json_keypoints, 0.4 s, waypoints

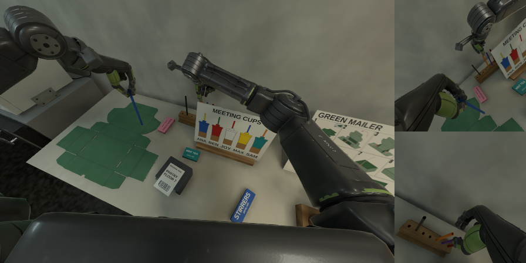R 605 7 219, 0 -1 -100, 91 -41 0, 24, tips 15 27 124, 24 66 126, 6 67 125, -10 40 66, -21 39 60. L 462 259 343, 1 1 -100, -90 44 -1, 0, tips 15 -37 124, 24 -52 126, 6 -53 125, -10 -42 60, -22 -40 55. Base. Head 3 54. Camera 97 7 631, 59 3 -81, 5 -100 0
{"right": {"points": [605.0, 7.9, 339.4, 584.4, 15.8, 219.4, 624.8, -2.4, 219.4], "thumb": [15.0, 27.4, 124.2], "index": [23.8, 66.4, 125.5], "middle": [6.0, 67.0, 125.1], "ring": [-9.9, 40.2, 66.1], "little": [-21.4, 39.1, 59.9]}, "left": {"points": [460.6, 258.6, 462.9, 452.6, 263.9, 342.8, 470.9, 255.0, 342.9], "thumb": [14.9, -37.1, 123.9], "index": [23.8, -51.7, 125.7], "middle": [5.8, -53.3, 125.3], "ring": [-10.2, -41.7, 60.1], "little": [-21.8, -40.3, 54.5]}, "base": [0.0, 0.0, 0.000], "head": [0.051, 0.941]}

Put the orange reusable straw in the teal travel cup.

{"right": {"points": [602.8, 9.8, 299.0, 582.4, 18.5, 179.1, 622.6, 0.5, 179.0], "thumb": [15.2, 27.3, 124.1], "index": [23.8, 66.1, 125.6], "middle": [6.0, 67.2, 124.8], "ring": [-9.9, 40.3, 66.4], "little": [-21.1, 38.6, 59.7]}, "left": {"points": [460.6, 258.4, 462.9, 452.7, 263.7, 342.8, 470.7, 255.0, 342.9], "thumb": [15.2, -40.8, 123.0], "index": [22.7, -49.0, 124.3], "middle": [5.8, -51.5, 123.9], "little": [-20.7, -40.2, 54.3]}, "base": [0.1, 0.0, 0.000]}
